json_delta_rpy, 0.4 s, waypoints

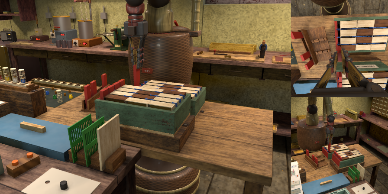R 431 57 948, -1 0 -100, -1 100 0, 13. Base. Camera 1450 569 1211, -85 -40 -35, -42 91 -2

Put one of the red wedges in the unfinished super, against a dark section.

{"arm": {"position": {"x": -3.0, "y": 0.4, "z": -31.9}, "rotation": {"roll": 0.0, "pitch": -0.1, "yaw": 0.0}, "grip": 0.06}, "base": {"forward": 0.1, "left": 0.0, "turn_left": 0.0}}
